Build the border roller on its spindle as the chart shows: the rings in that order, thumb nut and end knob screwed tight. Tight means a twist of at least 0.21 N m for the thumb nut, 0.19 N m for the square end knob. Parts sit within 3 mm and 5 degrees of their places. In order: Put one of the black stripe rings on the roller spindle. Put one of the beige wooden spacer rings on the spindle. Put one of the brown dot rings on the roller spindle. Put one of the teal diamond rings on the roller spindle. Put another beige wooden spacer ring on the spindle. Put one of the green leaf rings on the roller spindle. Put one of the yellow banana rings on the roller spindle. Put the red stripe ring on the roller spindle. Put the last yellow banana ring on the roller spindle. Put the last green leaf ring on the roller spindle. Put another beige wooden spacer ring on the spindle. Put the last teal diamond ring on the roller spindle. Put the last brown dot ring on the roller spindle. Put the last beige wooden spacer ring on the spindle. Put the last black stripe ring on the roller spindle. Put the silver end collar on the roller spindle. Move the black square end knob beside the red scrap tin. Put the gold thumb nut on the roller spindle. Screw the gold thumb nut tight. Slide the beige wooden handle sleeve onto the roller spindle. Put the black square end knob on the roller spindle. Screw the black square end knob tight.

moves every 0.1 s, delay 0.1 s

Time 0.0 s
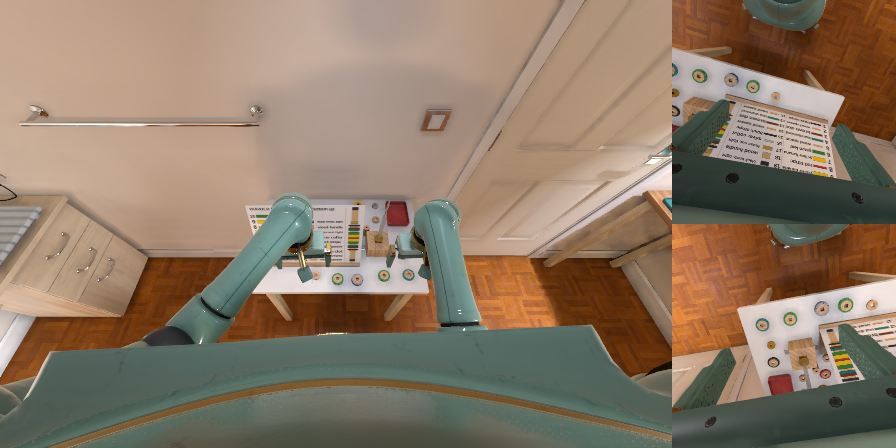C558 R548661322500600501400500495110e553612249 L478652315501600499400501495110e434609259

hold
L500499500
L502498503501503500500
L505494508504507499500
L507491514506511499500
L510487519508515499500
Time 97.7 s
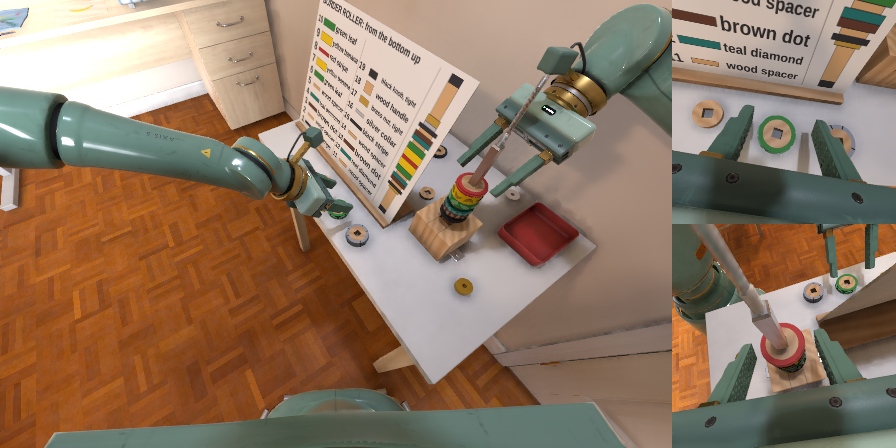C558 R555575323437572470456499590063e620553276 L502608335563571532546500411062e406533297

R504491527501514497500
R497495528502517496500e493504509
R491499529502518496500
R489504530501518496500
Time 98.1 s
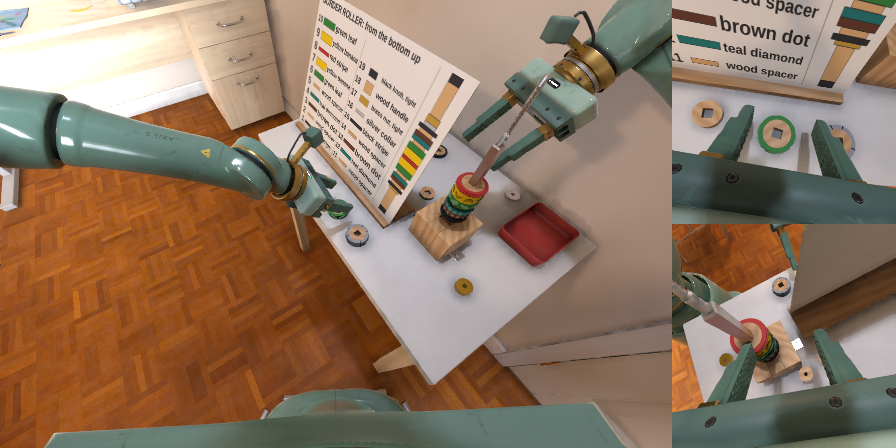C558 R554573337436576489482499598063e617553280 L502608335563571532546500411062e406533297

R489507532501518497500
R490510534501518498500
R493514536501519500500
R495517537501519501500
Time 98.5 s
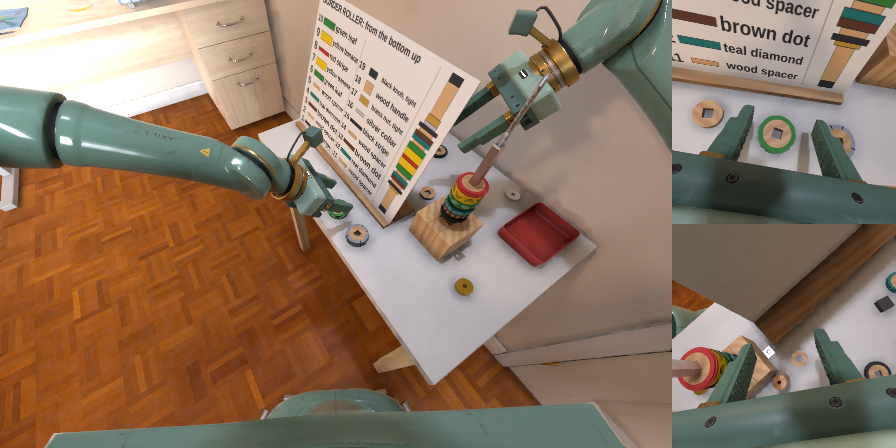C558 R550577350437578504505499600063e612557284 L502608335563571532546500411062e406533297

R496519538501519501500
R498520539501519501500
R500520538501519502500
R501519537501519502500
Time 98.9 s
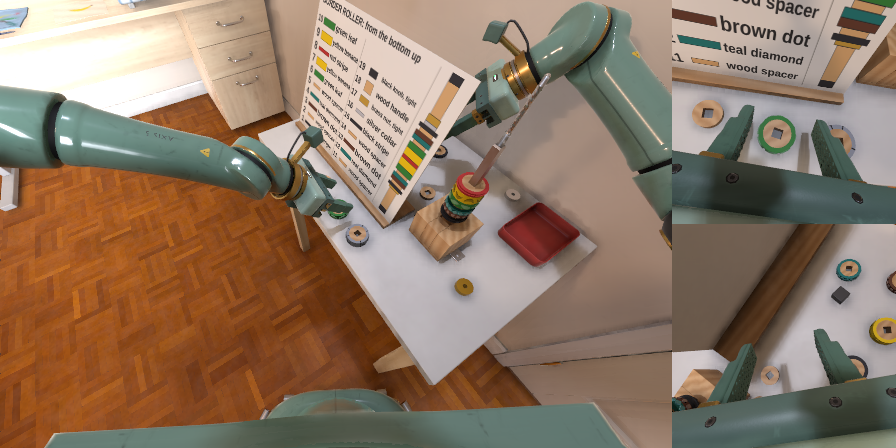C558 R550586369439576523535500594063e605561288 L502608335563571532546500411062e406533297

R502518536502519502500e482514507
R503518535502519502500
R505517533502519501500
R505517533502519501500
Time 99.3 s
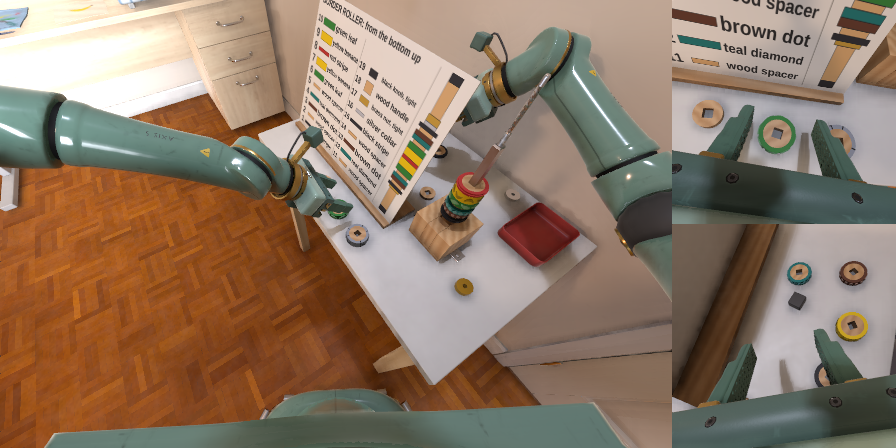C558 R551593382445574538557500582063e598566292 L502608335563571532546500411062e406533297

R505516532502519501500
R506516531502519501500
R507516531502519501500
R506517530502519501500
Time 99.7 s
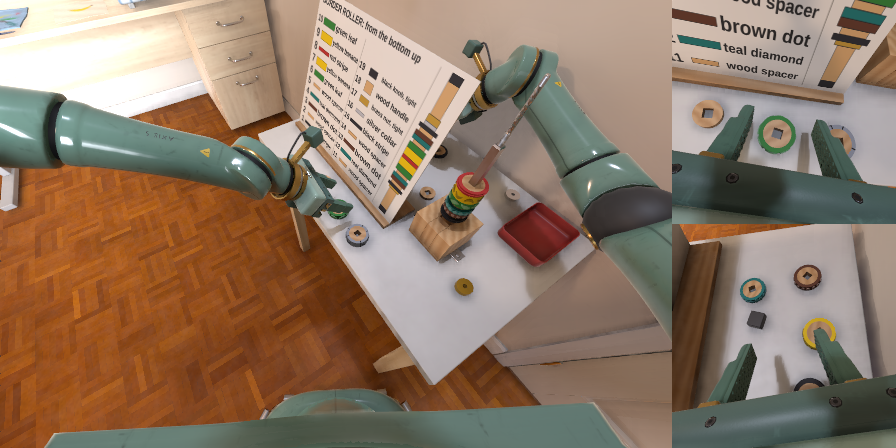C558 R554601398457572555579500561063e589568295 L502608335563571532546500411062e406533297

R506516527502517501500
R505514522502514500500
R504512516502510500500
R502510509502507500500
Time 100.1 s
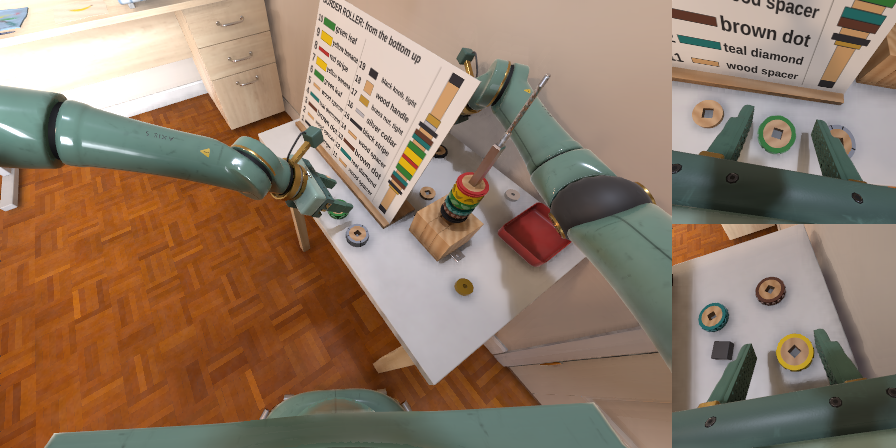C558 R556607406466571562588500547063e580567299 L502608335563571532546500411062e406533297

R501506504
hold
R500499500
hold
R500502500
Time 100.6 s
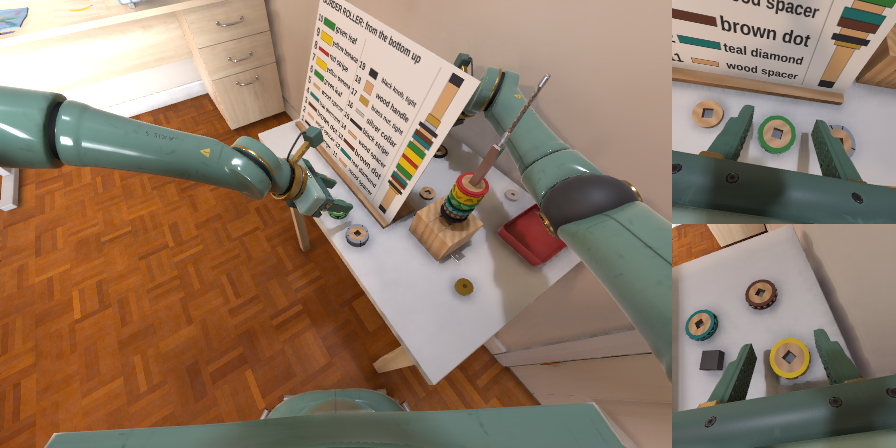C558 R556608407468570564590500544063e579567299 L502608335563571532546500411062e406533297

R500514499
R500525499
R500522499
R500511500
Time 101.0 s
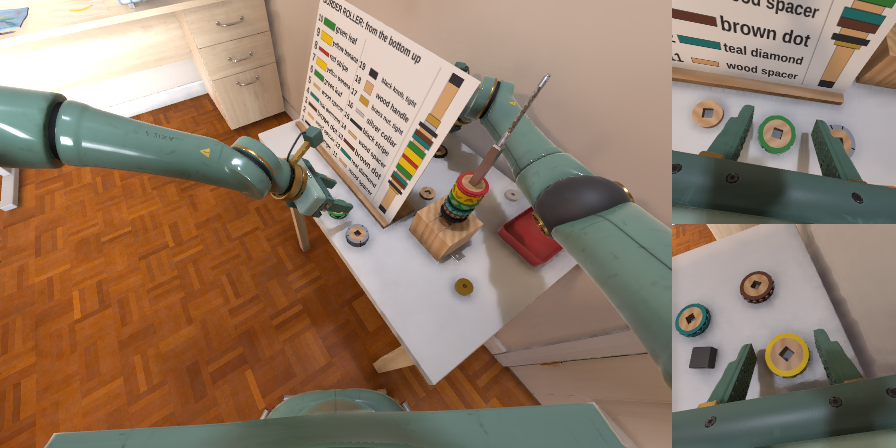C558 R556616407468570564590500545063e576568300 L502608335563571532546500411062e406533297

hold
hold
R500499499
R500499499500500500460
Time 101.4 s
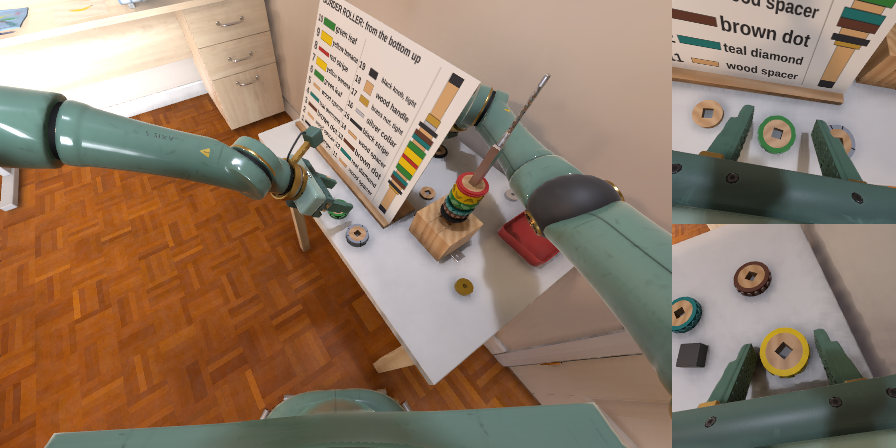C558 R556617407468570564590500544063e575568300 L502608335563571532546500411062e406533297

R500499499500500500460
R500499499500500500460
R500500500500500500490
R500498500500500500490
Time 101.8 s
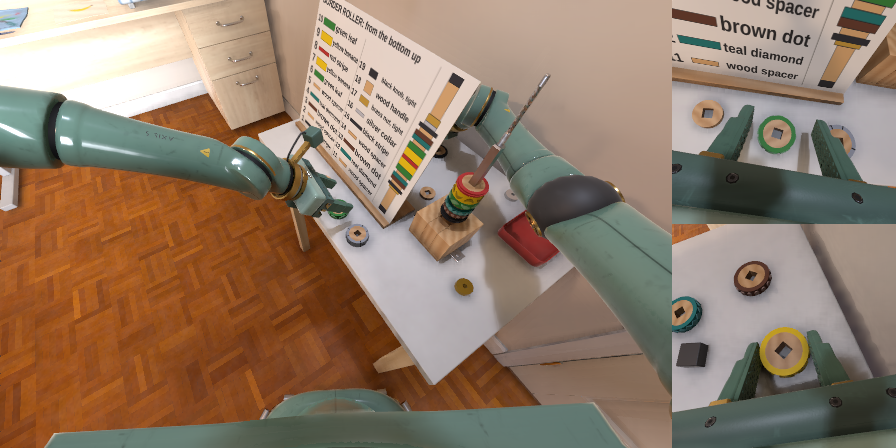C558 R556617407468570564590500544049e575568300 L502608335563571532546500411062e406533297

R500495499500500500490
R500488497
R499480494500498500500
R498472488500495500500e519504491
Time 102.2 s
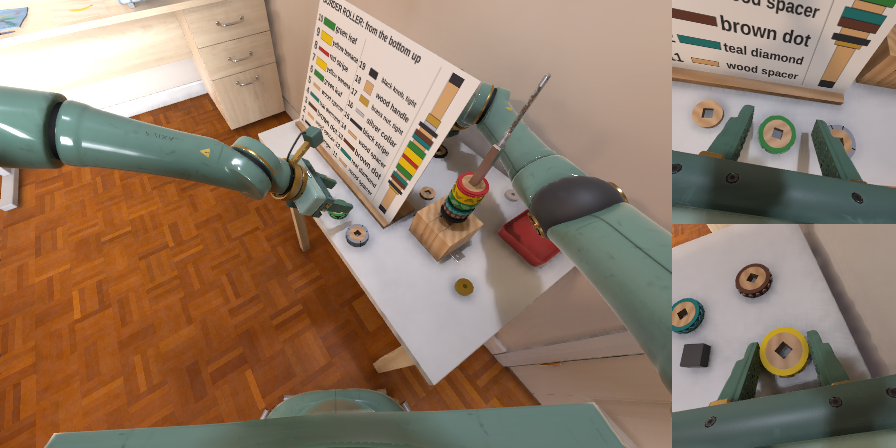C558 R556614406468570564590499545049e579569299 L502608335563571532546500411062e406533297

R497464480500491500500e526504488
R496459472500488500500
R495456466499486500500
R495456463499485501500
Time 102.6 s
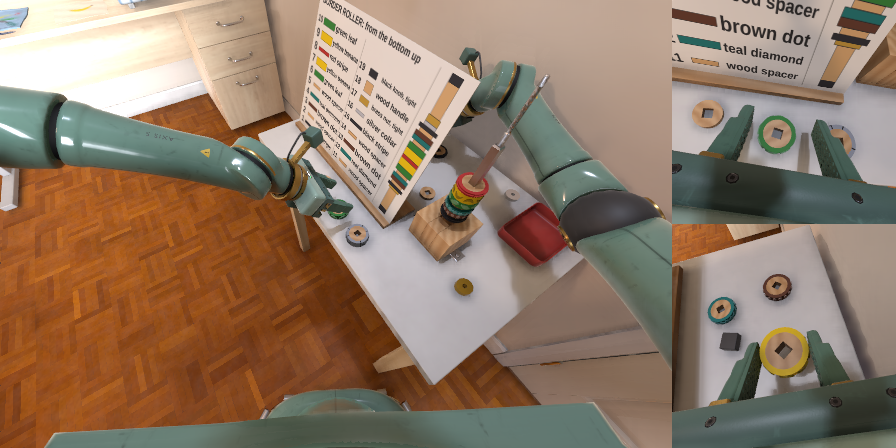C558 R554596395459570558581499558049e592570293 L502608335563571532546500411062e406533297

R495455461500484501500
R496455461500484501500
R496454462499485500500
R497454463499486500500
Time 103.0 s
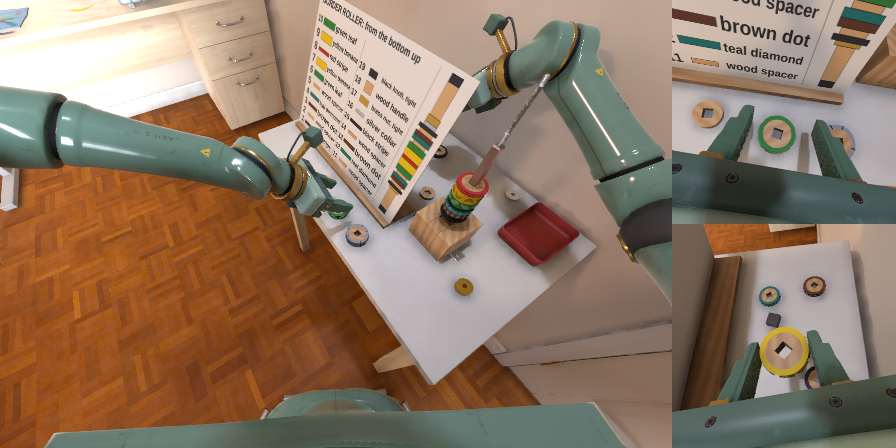C558 R553578379448570548567499574049e604564288 L502608335563571532546500411062e406533297

R498453464499487500500
R499453464500488501500e515482495
R500452464500488501500e513482496
R500452464500489500500
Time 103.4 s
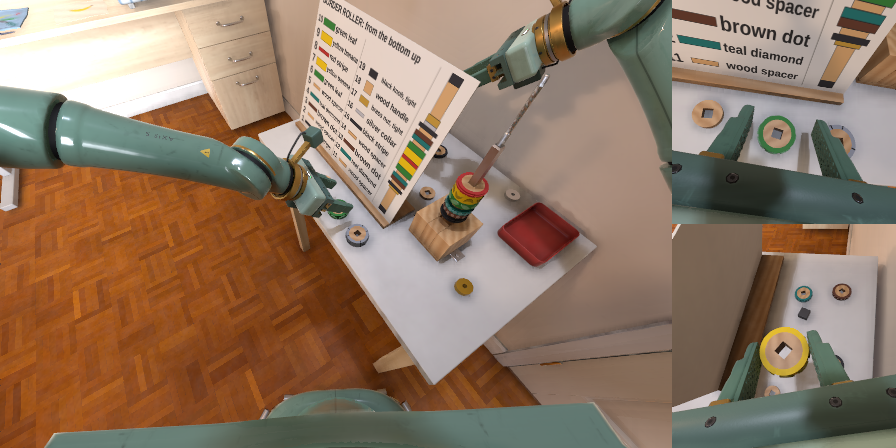C558 R552561365441570540555499584049e612556285 L502608335563571532546500411062e406533297

R500452464499489500500
R500454462499489500500
R500456460500488501500
R500460456500487501500
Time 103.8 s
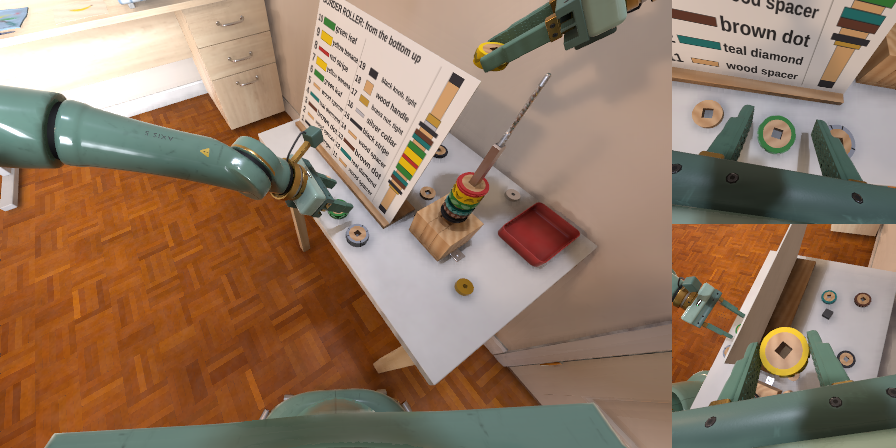C558 R553541349436571530541499591049e617546283 L502607335563571532546500411062e406533297

R499464452500485500500
R498472451500485500500
R498483454499486501500
R499493463499488501500
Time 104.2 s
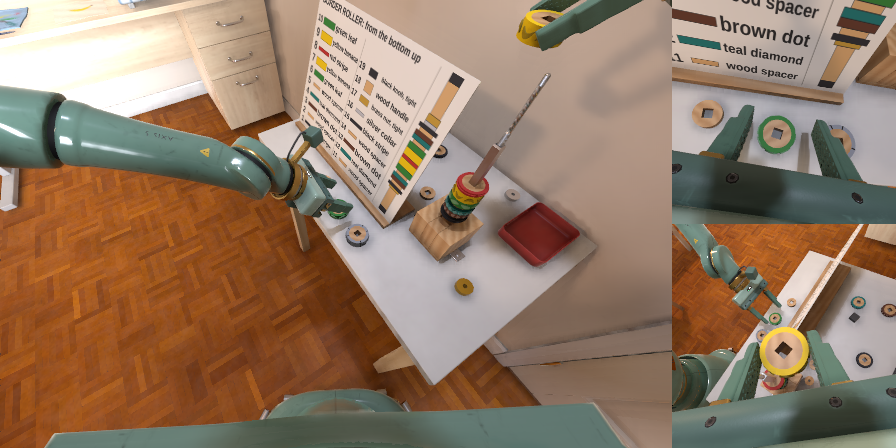C558 R552529329432571517522498598049e621541278 L502608335563571532546500411062e406533297

R499501475499492500500
R499504487500495500500e501506497
R499502495e499505500
hold
